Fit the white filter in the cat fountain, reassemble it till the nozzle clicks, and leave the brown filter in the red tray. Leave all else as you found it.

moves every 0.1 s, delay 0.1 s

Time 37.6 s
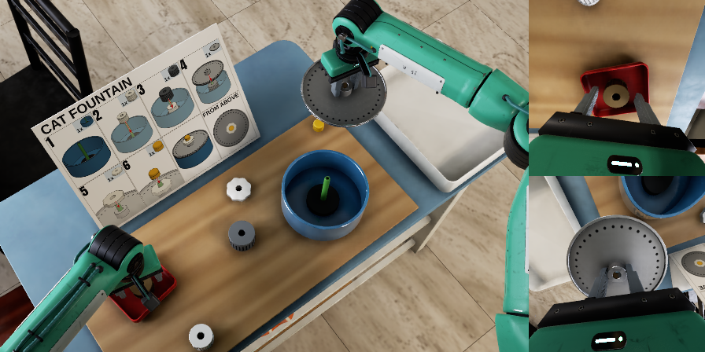C565 R541771430500600500410500456033e611712367 L435802330500600500410500456068e391734250

L500490499
L501485499
L503483498
L509485492
L518489485e500494499
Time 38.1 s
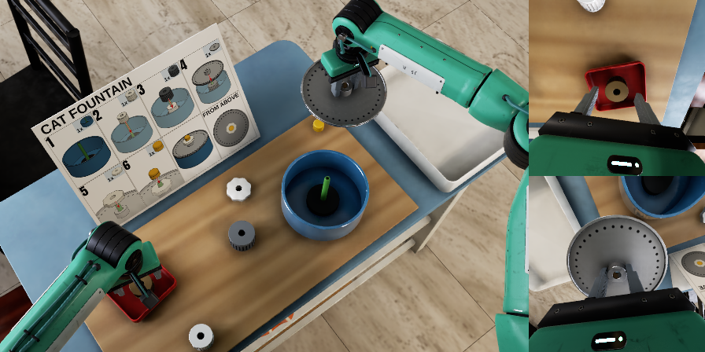C565 R541771430500600500410500456033e611712367 L436796330500600500410500456068e391732249

L527492478e500493499
L536492471
L541493467
L542495466
L540500468
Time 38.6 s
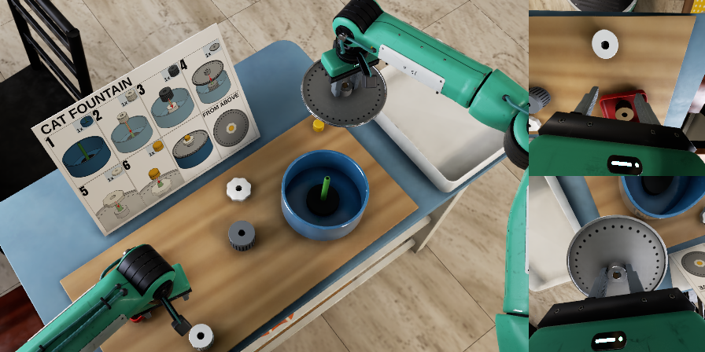C565 R541771430500600500410500456033e611712367 L453792316500600500410500455068e391729248

L536505471
L528509477e504502510
L517511486
L507508494
L502503498
